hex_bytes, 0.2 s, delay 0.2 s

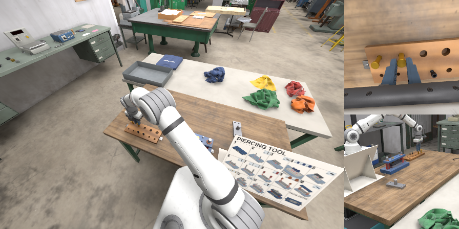R -255 701 477, 1 100 -1, 92 -1 -38, 18. Base. Camera 766, 0 79 62, 100 0 0

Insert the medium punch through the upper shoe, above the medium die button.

7F58446B67FA7FD856FFF800800800
